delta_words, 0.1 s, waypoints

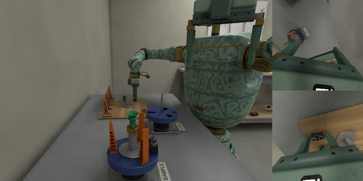R -8 291 1028, 0 100 0, 7 0 -100, 54. L 181 16 368, 0 100 0, 83 0 -56, 110. Base. Camera 330, 0 24 97, 100 0 0

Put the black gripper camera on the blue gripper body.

R tipaway 0 close 42 L down 1 tipaway 0 B500500500
